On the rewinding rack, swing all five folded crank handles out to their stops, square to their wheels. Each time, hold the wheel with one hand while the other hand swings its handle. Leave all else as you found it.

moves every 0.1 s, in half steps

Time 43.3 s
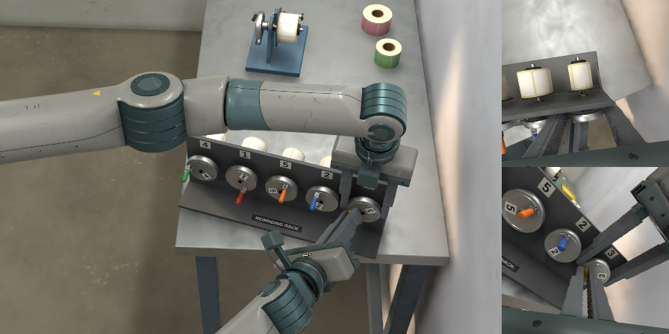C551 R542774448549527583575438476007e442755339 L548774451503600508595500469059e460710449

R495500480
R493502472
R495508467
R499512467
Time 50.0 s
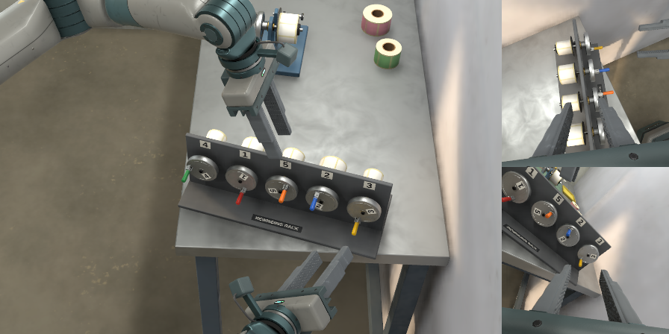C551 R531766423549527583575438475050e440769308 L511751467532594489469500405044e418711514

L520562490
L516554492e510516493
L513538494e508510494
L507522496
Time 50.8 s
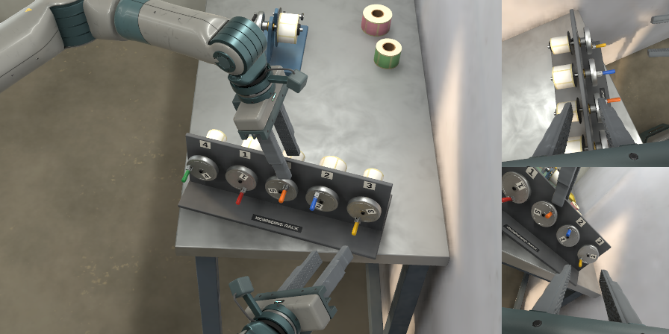C551 R531766423549527583575438476050e440769308 L515762466533594489469500405043e419715513

L496496497500500500460
L499496498500500500488
hold
L498488496
L499482498
L507480505500496500500
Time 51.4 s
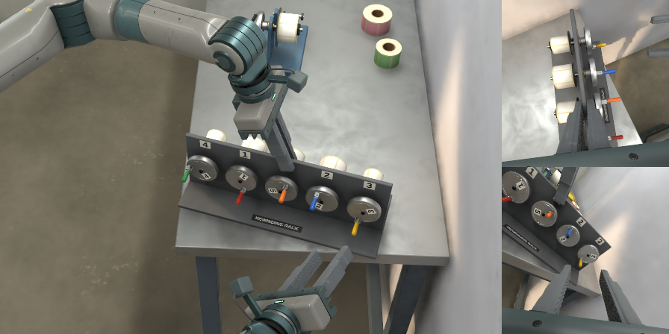C551 R531766423549527583575438476050e440769308 L515762466532594489469500405008e419715513

L516480514500494500500
L535480530500488500500
L554482545501482497500
L561484555503478496500
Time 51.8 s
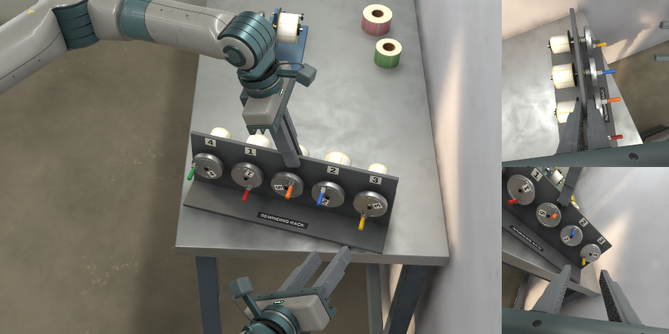C551 R531766422550527583575438475050e440769308 L519762469531594489473498404008e422715511

L554484560504476496500
L540482554503478496500
L527484545503478496500
R495496498 L513490527503488496500
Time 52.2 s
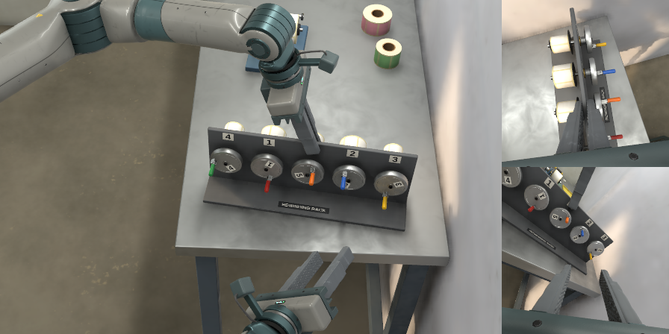C551 R532766423549527583575438475050e440769308 L527762476532594494484499401008e425714508

L502496513503496496537
L498498505
hold
hold
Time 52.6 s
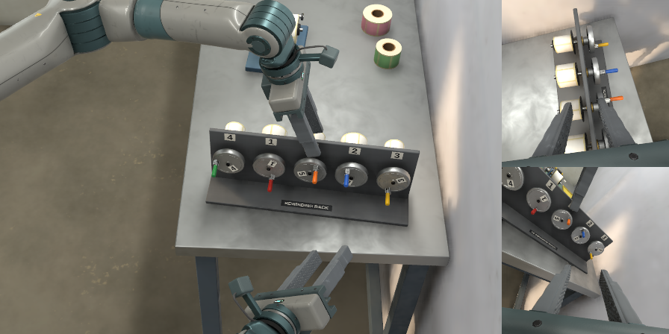C551 R531766423549527583575438476050e440769308 L527762479533594495486500401045e425715509

R499498498 L498500496
R498498496
hold
hold
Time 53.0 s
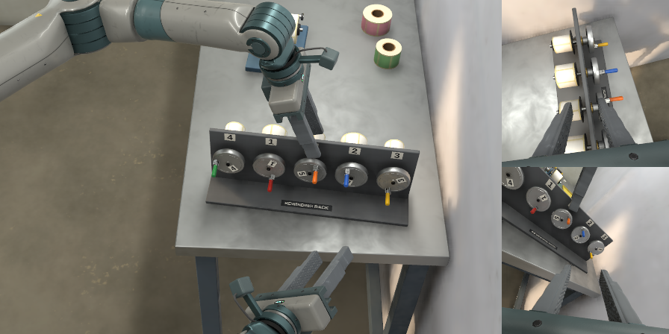C551 R531766423550527583575438475050e440769308 L527762478534594495485500401045e425715509

hold
L499496498
hold
R497496499 L495488498
L488474499
R498496496 L480450501
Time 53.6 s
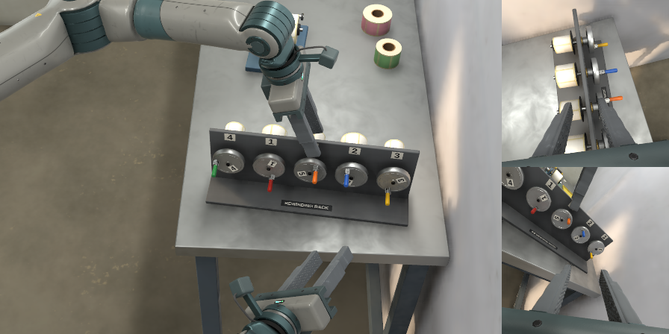C551 R531766423549527583575438475050e440769308 L527761478534594495485500401045e424714509

L470424502
L463404503
L459392503e488458508
L463402503e492458506
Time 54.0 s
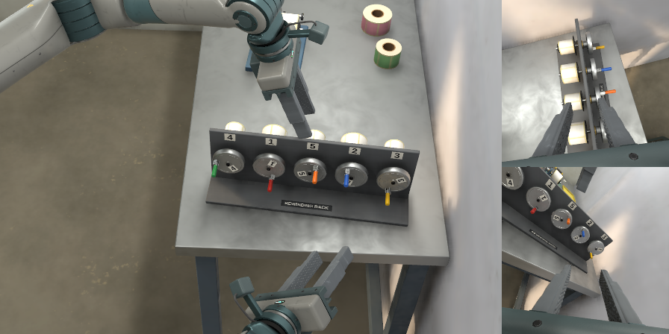C551 R531766423549527583575438475050e440769308 L522747479534594495485500401045e422709511

Re502494504 L470420502
L478446500e499478498
L487470500
hold
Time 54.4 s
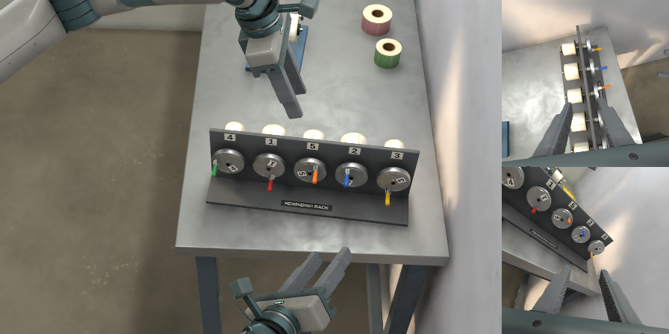C551 R531767423549527583575438476050e440770308 L518737480534594495485500401045e421705512

hold
hold
hold
hold
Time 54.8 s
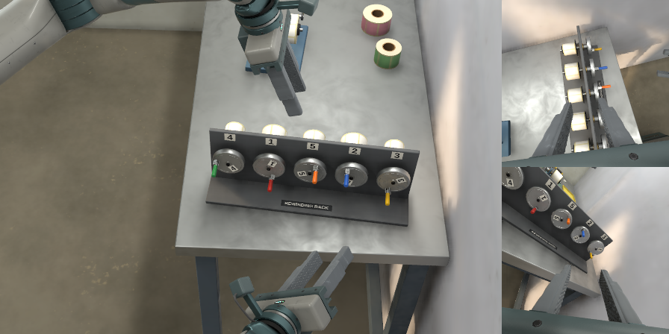C551 R531766423549527583575438476050e440770308 L518736480534594495485500401045e421704512

hold
hold
hold
hold
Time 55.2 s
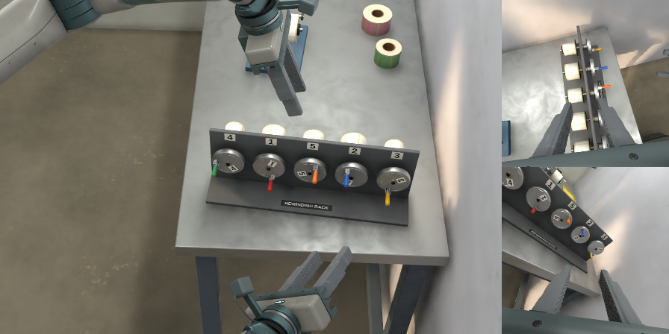C551 R531766423549527583575438476050e440770308 L518736480534594495485500401045e421704512

hold
hold
hold
hold
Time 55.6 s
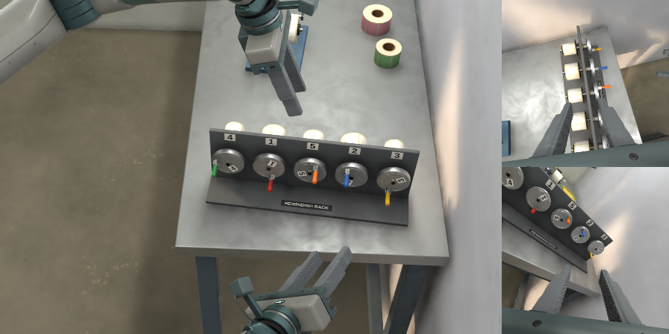C551 R531766423549527583575438476050e440770308 L518736480534594495485500401045e421704512

done
